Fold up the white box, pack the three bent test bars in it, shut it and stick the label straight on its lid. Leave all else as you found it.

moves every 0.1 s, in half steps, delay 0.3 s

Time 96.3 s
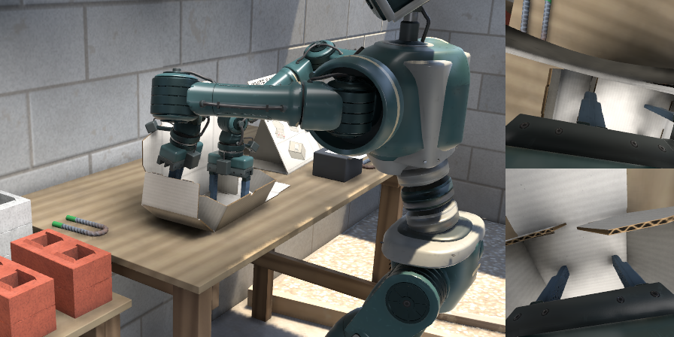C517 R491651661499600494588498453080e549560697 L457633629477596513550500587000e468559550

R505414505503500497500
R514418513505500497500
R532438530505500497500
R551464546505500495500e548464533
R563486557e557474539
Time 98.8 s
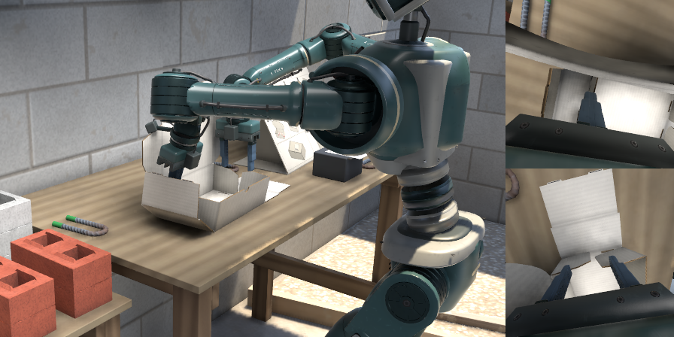C517 R497632680504600500588496452070e558549705 L457634629477596514550500587000e468559550

R503516507
R501512506
hold
hold
L501488496
L503450495498500498500e501470488
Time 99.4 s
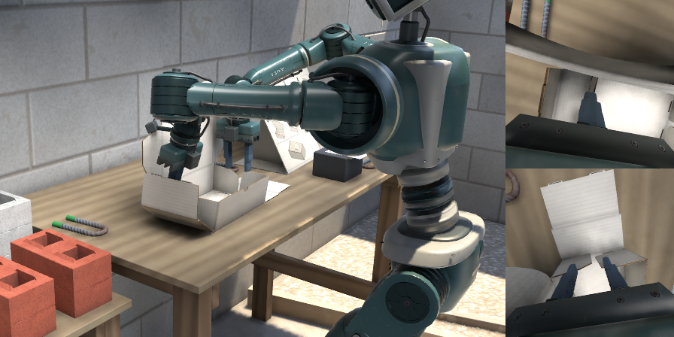C517 R497633681504600501588497452048e558549705 L457634629477596514550500587000e468559550

L510418492506500491500e501462465
L519410488514502483540e503464447
R503510503 L522416476517504477540
L518426463519504478540
L511452441519504478540
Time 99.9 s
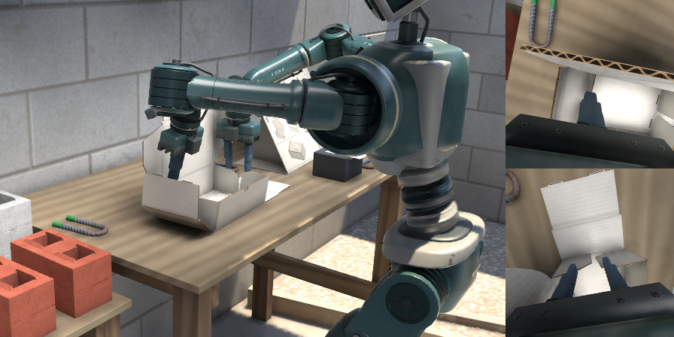C517 R497633681504600501588497452047e559549705 L459622628482597516550495586000e468554547

L501480420519504478540
L495500409517504477540
L493508410517504477536
L495530421517504477500
L495552436519504478500
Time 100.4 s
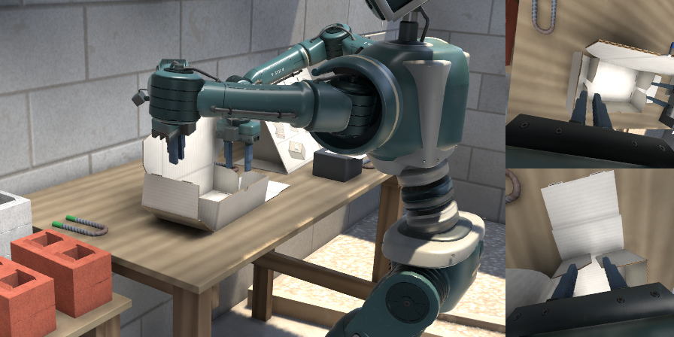C517 R497633681504600501588497452047e559549705 L462609613502594533549470582017e472553524

L499574457517504477500
L500586480517504477500
L503594497517504477500
L505590505517502479500e493532515
L505556507511502488500
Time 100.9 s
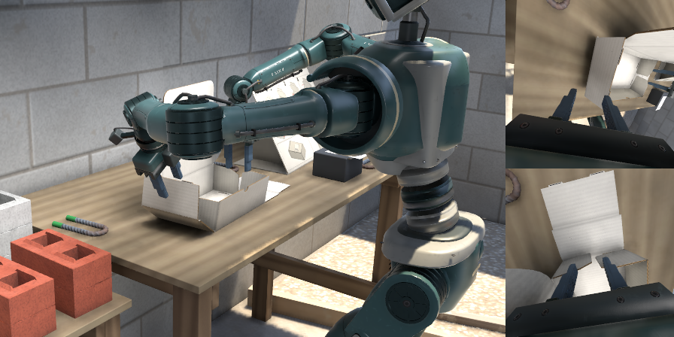C517 R497633681504600501588497452047e559549705 L461620596522585548544448573048e482561504

L501520504
hold
hold
hold
hold
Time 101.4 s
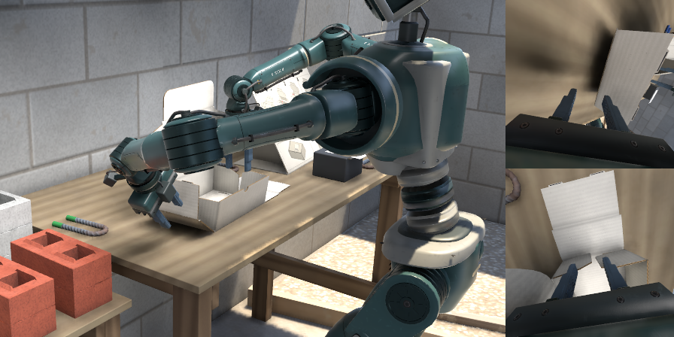C517 R497633681504600501588497452047e559549705 L462635597532577555538436567048e481567506

hold
L502500502
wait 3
L511504515505500497500
L522506531511500494500
L526506538514500493500
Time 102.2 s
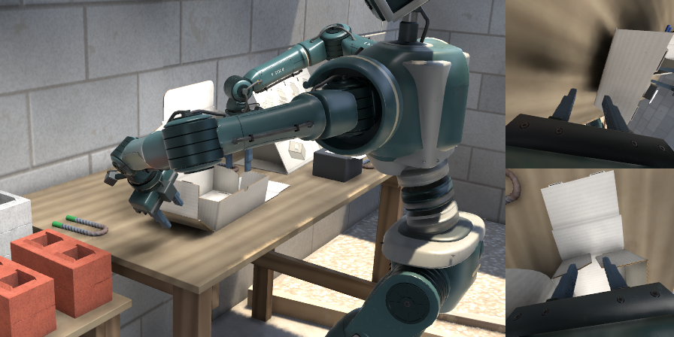C517 R497633681504600501588497452047e559549705 L463635597532577555538436567048e481567506

L522506540512500492500
L523506538508500493500
L521504537505500497500
L520498533498500502500
L516496528489500506496
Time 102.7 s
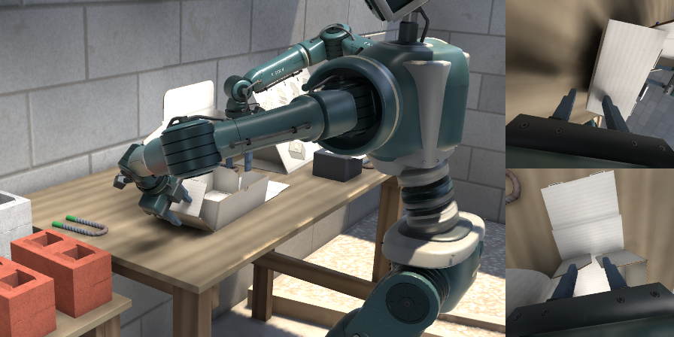C517 R497633681504600501588497452047e559549705 L468636605536570562535429561048e480570508

L516494528479500512500
L515492526472500514496
L513492523468500518500e475462548
L513492523467500520496e475458560
L513494523466500517500e475462568
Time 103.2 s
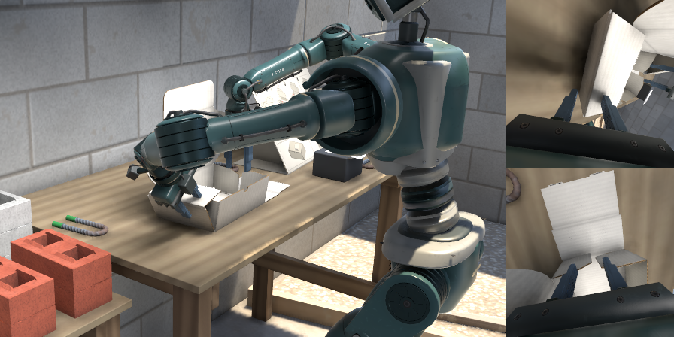C517 R497633681504600501588497452047e559549705 L472634613532577556538436567041e477569513

L513498523466500513497e476466573
L512502521465500511500
L510502521467500509500
L505502513480500506500
L501502506493500503500
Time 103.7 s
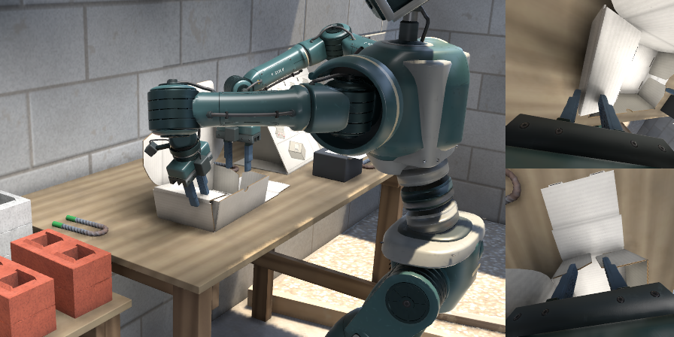C517 R497633681504600501588497452047e559549705 L476633618520593530546464581033e470560528

hold
hold
L502510511491500496507
L505520515481502494513
L507532516475502493500
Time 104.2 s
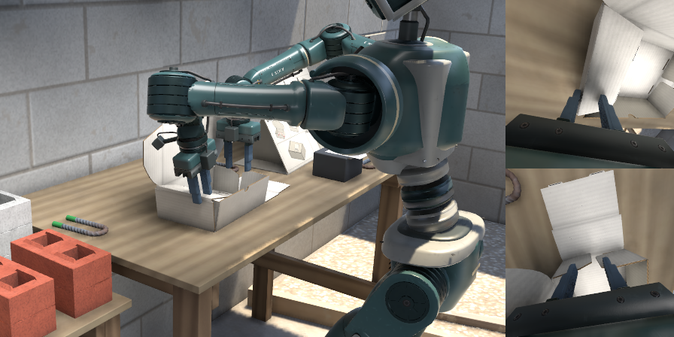C517 R497633682504600501588497452047e559549705 L477633620516597518547477585034e469556539

L506542510475502495503
L501550504476504497500
L498560498476504499492
L497574493479502502500
L495584487483500504478
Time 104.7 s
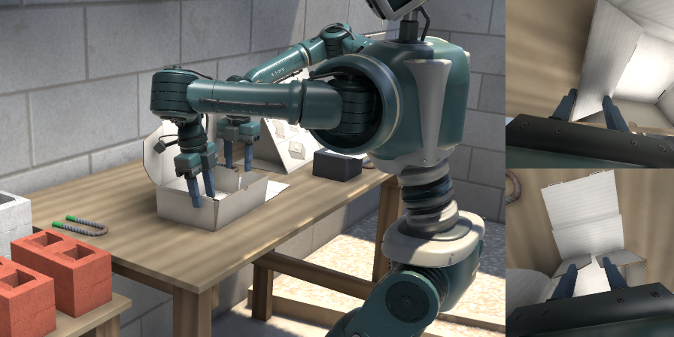C517 R497633682503600501588498452048e559549705 L478636623520598501547489587049e468558551

L495566487
L494516490498500502482
L494506490
L495502493500500498490
L495498493500500500491
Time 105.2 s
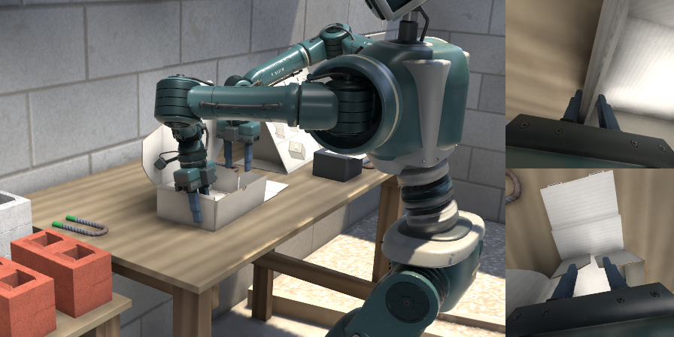C517 R497633681503600501588498452048e559549705 L477647622518598490549500587025e469562559

L497496493
L499494496
L498496498500500500496
L498498498500500500496
L498498500500500498500
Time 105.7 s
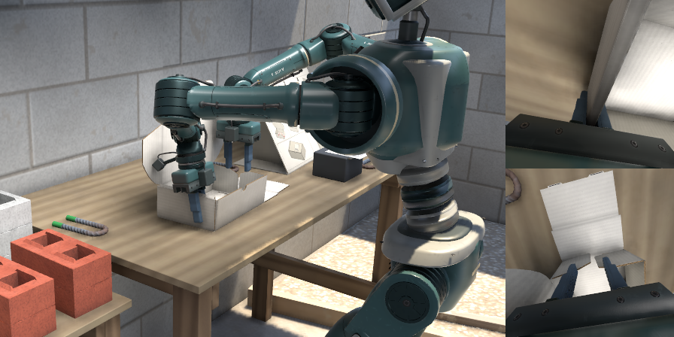C517 R497633682503600501588498452048e559549705 L476647620518598490549500587011e469562558

hold
hold
hold
hold
hold
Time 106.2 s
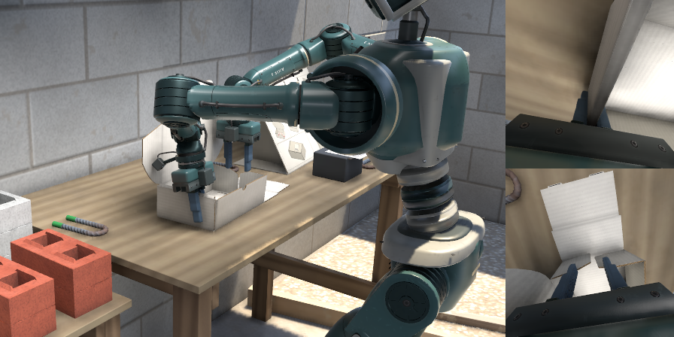C517 R497633682503600501588498452048e559549705 L476647620517598489549501587009e469562558

R504478499 L501496494490502488504
R508450502498498498460 L504494491480502479500
R515450516500484498460 L507498487473504476500
R528474531500470498460 L508498493474506480500
R534490540500462498463 L505500495479506483500
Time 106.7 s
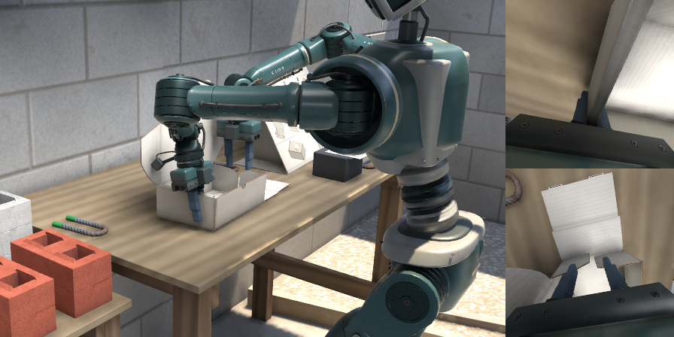C517 R497630681504600501588497452048e559548705 L476646619522596485550503587013e469562559

R534492540498460500500 L505506495484504488500
R534494540500460500500e542492521 L503514495
R534498540500460500500 L503522497e506508520
R535502538500460498500 L501524496e506508520
R535506538500460498500 L501524496493500494500e506514518
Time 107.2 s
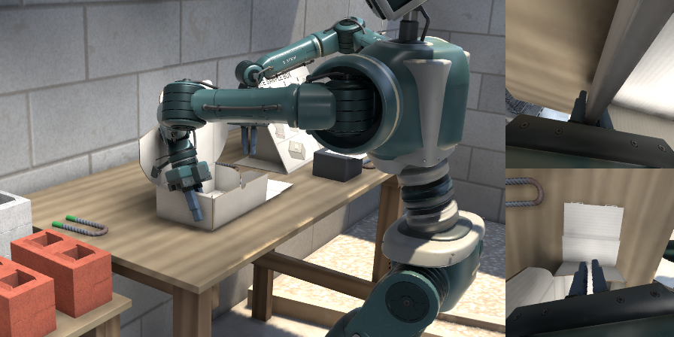C517 R505624690504600502598497479006e568545711 L477646618534589469553509584014e471566567

R535512538500460498500 L501528496e506524511
R533516536500462498500 L501530496e507524516
R534518534500462498500 Le507522516
R534522534500460500500 L503528495491500492509
R534526532498460500500 L503528495
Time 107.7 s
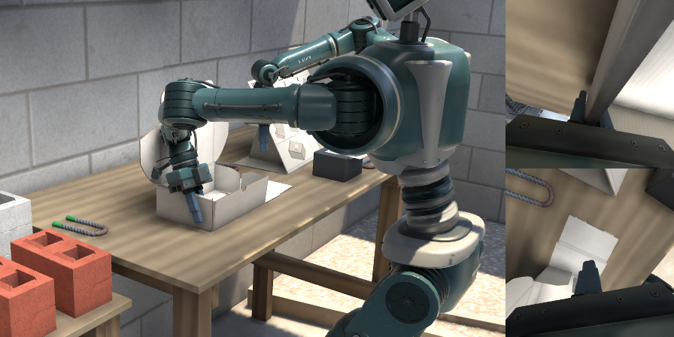C517 R515625699503600504599497515000e579544716 L477647618532590470553509584015e471566568

R532524531498460498500 L503528495
R532524531500462498500
R532526531500462498500 L506528493
R532528531500460498500 L506528493
R530532531500460500500 L506530493
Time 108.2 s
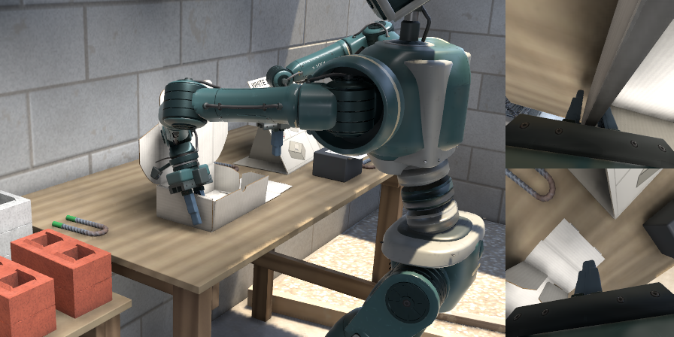C517 R524630707501600504587497549000e589547720 L477648618531591471553509585024e471566568

R525538526500460500500
R518544520500460500500 L506526493
R508550512500460498500e505532503 L505518495495500487500
R501552506500464498500 L503510497503496486484
R498544502500478500500 L503506497505494487500
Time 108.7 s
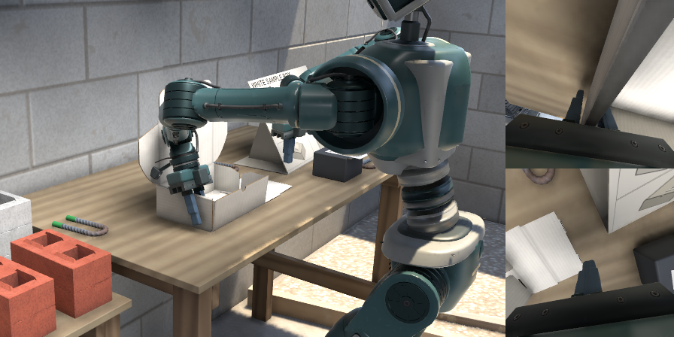C517 R533638714499600505565497576000e599551722 L477648619530591472552509585024e471566568

R498534500500492500500 L501504496504494489500
R498526500 L501504496502496490500
R498524500500500500500
R498514500
R500506500
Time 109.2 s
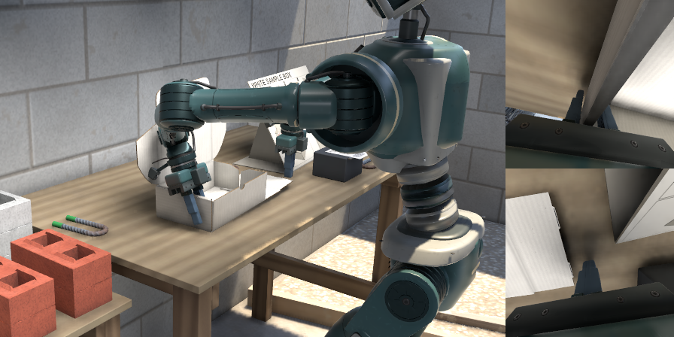C517 R533649715499600505547496588000e599558722 L477647619535591479550501586020e470566564

hold
L501508496497500497497
hold
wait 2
R498500500
R498498498
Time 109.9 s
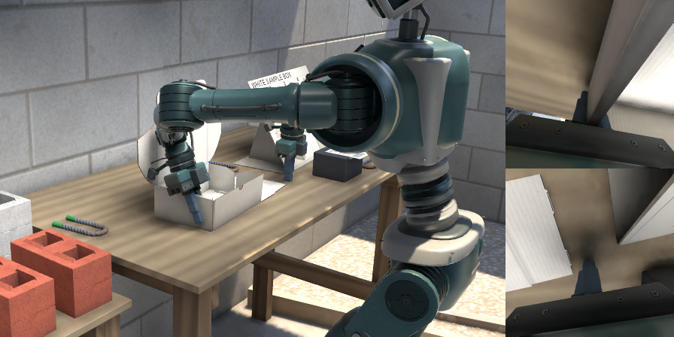C517 R533651715499600505547496588000e598559722 L477647619536591480549500587009e470566563

hold
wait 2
R484502499494500499500e490512500
R470506496490500498500
R474512498492500498500
R488514499
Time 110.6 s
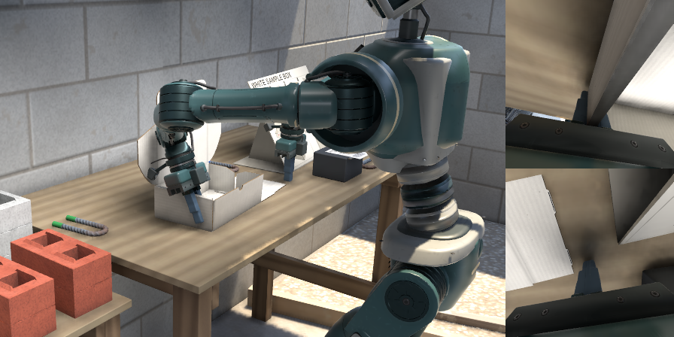C517 R533651715499600505547496588000e598559722 L477647619536591480549500587009e470566563

R498514502
hold
hold
R494510490
R490506479
R486504470
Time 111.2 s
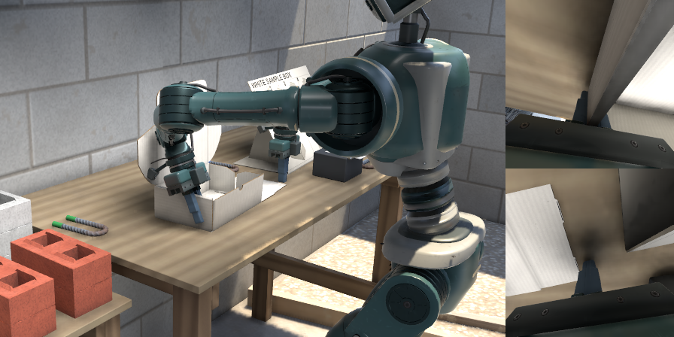C517 R529652715500600500547500588000e594561721 L477647619536591480549500587009e470567563

R487504475
R493502484
R493498486498500502500
R494490489
R494482490
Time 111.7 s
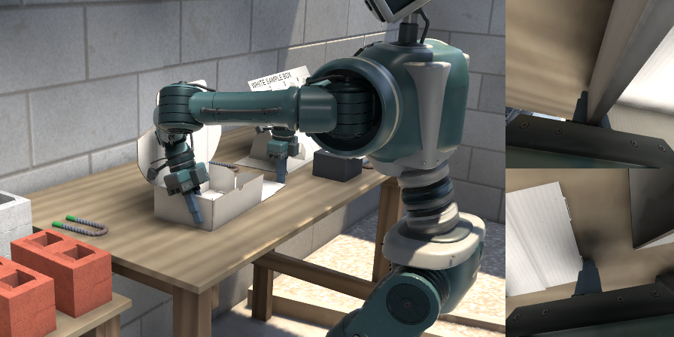C517 R528652712501600501548499588000e592561721 L477647619536591479549501587009e470567563

R492474488490500506500
R491470486481500510500
R490464481472498514500
R486462479468498518500
R483464474465500521500
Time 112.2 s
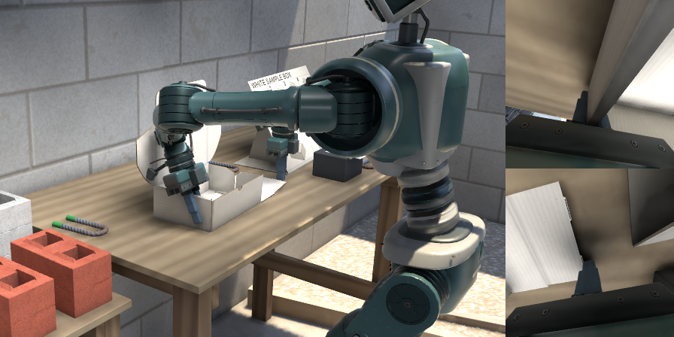C517 R528649711500600500548500588000e593560721 L476647618535591479549501587009e470566562

R482468470463500521500
R478476460465498519500
R475488456468498518500
R475506456472500514500
R479520463477502513500e496518499
